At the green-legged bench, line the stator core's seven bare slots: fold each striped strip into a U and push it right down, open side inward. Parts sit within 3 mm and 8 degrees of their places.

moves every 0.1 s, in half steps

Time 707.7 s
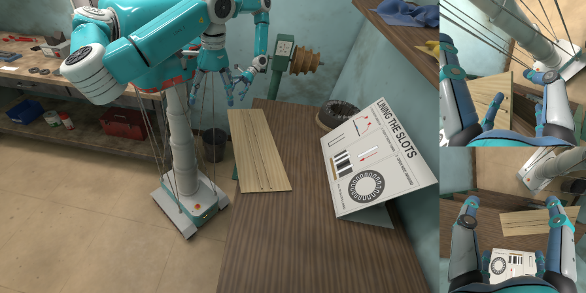C545 R497582385501600500572500569126t500427623i572500623m500572623r428500623e438555352 L529660516443556439433512574050t500532623i599500606m500469623r427500623e553568585

L496556580533448501500
L492552587534452503500
L490544593536458501500
L488538596536464501500
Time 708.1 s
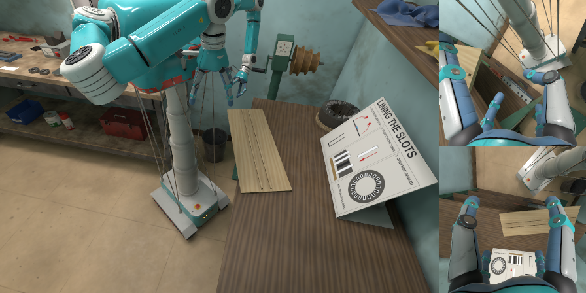C545 R497582385501600500572500569126t500427623i572500623m500572623r428500623e438555352 L528671532463569438413497549050t500532623i599500606m500469623r427500623e545566591

L484530591533468501500
L482524584528472500500
L482516571526478500500
L484510560521484499500
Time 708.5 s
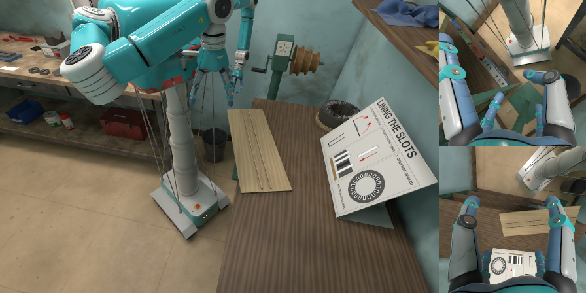C545 R497582385501600500572500569126t500427623i572500623m500572623r428500623e438555352 L525678553476583450404487525050t500532623i599500606m500469623r427500623e538563595

L490506544516490500500
L492502525508494499500
L497500510503498500500
hold
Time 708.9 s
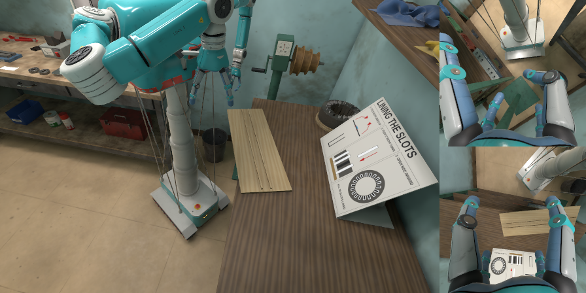C545 R497582385501600500572500569126t500427623i572500623m500572623r428500623e438555352 L523680560479587455403486518050t500532623i599500606m500469623r427500623e536562596

hold
hold
L497498497499498502500
L491500490496490507500
L480502473490476515500
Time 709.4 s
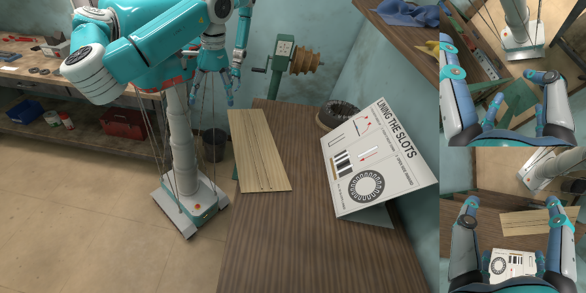C545 R497582385501600500572500569126t500427623i572500623m500572623r428500623e438555352 L523680559478586453403484516050t500532623i599500606m500469623r427500623e536563596

L471506450481458526500
L465508427471442538500e469560506
L467504405462430549500e466578500
L476498389453422557500e457590495
